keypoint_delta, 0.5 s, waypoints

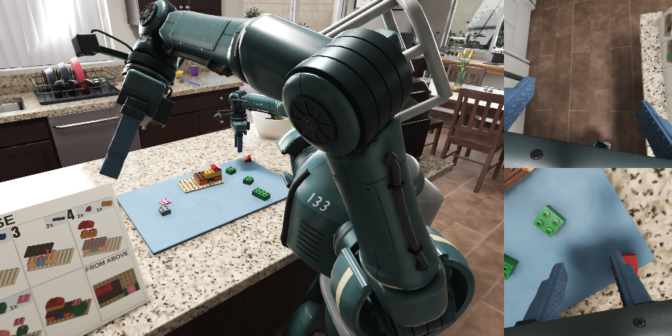R -52 539 1248, -1 100 -1, -24 1 97, 47. L -186 195 382, -32 78 -54, -40 41 82, 110. Base. Camera 646, 0 46 89, 100 -1 0

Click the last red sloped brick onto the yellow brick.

R540537560490501499509500502 L500500501501501499501501499
